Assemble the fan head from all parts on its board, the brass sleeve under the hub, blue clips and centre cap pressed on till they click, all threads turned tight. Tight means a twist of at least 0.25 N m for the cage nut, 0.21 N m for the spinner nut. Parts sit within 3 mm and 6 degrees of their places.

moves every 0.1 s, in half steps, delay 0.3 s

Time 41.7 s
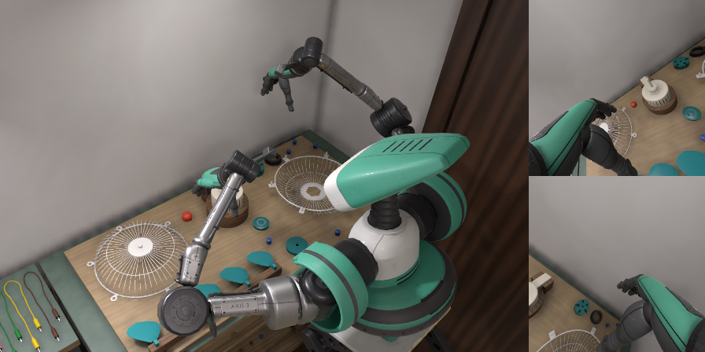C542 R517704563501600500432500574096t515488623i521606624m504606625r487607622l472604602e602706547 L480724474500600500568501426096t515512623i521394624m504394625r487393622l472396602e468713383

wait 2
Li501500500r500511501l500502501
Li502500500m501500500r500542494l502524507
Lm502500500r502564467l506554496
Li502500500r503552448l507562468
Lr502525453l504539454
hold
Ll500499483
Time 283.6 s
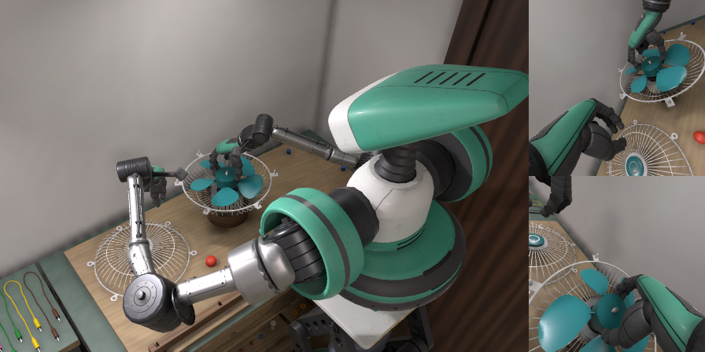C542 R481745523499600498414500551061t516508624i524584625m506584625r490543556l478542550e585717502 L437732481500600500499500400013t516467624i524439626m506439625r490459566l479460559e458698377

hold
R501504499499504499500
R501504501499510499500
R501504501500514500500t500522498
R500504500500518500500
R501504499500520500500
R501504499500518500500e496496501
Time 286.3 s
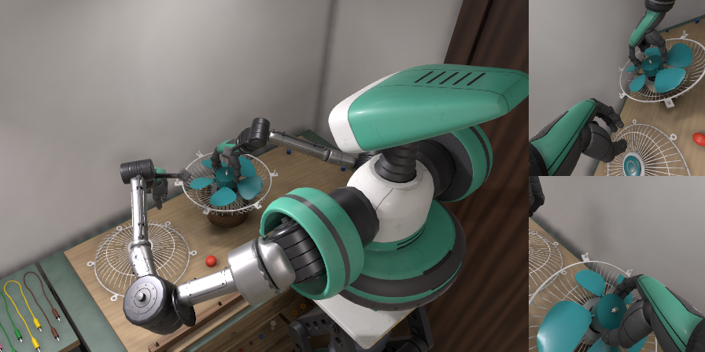C542 R481745523498600498426500567062t515507624i524585625m506584625r490543556l478542550e583716502 L439734481500600500504500400023t515472625i524434626m506434625r490459566l479460559e458698376

R500498500t500494500i500506500m500506500r500500503l500499501 L535542490500468500500
R503494500t500496500r500499504l501498505 L535540490500466500500
R504478501r500496505l500498504 L535540490500466500500
R510462507501496499500r500498506l501498506 L534540492500466500500
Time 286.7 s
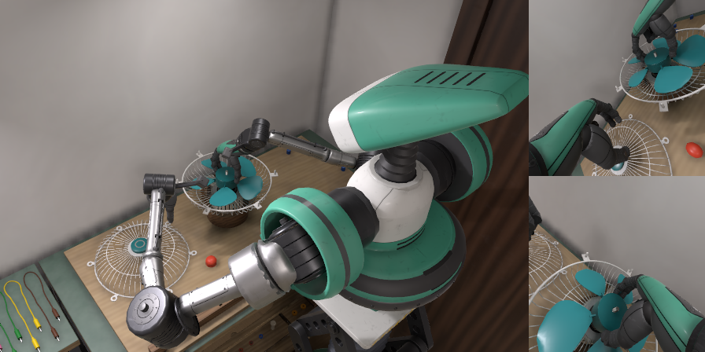C542 R481745523498600498426500568067t515505624i524587625m506587625r490543556l478542550e583717502 L445742479500600500527500404044t515483625i524424626m506424625r490459566l479460559e460701371

R534454525501486499500r500500504 L533540490500466500500
R562458545501478499500r500501503l501500504 L534540492500468500500
R581468558500474500500r500500502l500500502 L537540492500468500500
R586480561500472500500 L535540490499466501500
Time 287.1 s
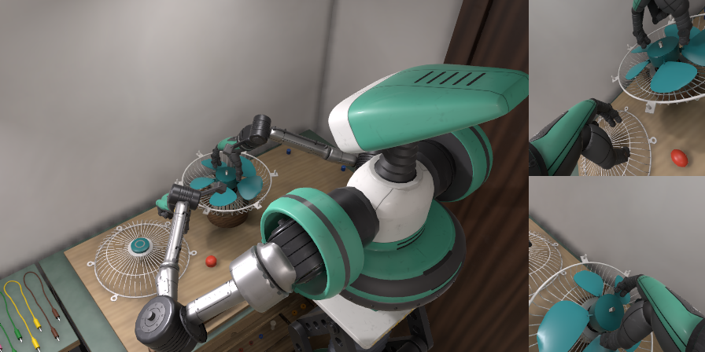C542 R482741523498600498425500567076t515501624i524592625m506592625r490540562l478540555e583716503 L452751477500600500550500413044t515483625i524424626m506424625r490459566l479460559e464707370

R586490561500472500500r500499501l500500501 L535542490499466501500
R586496561501472499500 L533542490500466500500
R586500561501472499500r500500501 L533540490500466500500
R585498562501472499500 L533540490500468500500e528528517
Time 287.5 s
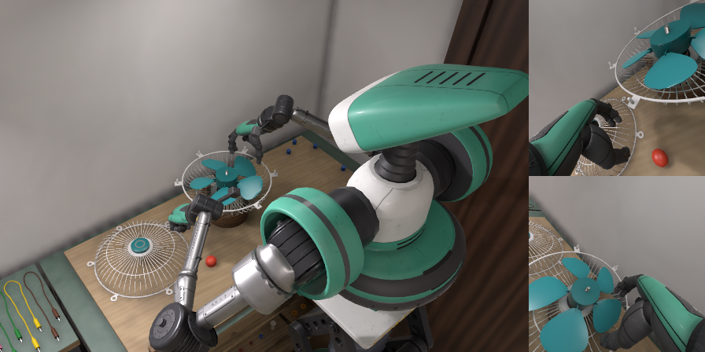C542 R498734534499600498415500552076t515501624i524592625m506592625r490541565l479539559e598714510 L459759475500600500570500429044t515483625i524424626m506424625r490459566l479460559e470714371

R583498561500474500500 L531538492500468500500
R579500557500476500500 L528536492499470501500
R562502542500480500500 L524528493499478501500
R541500530501486499500 L517520494499486499500
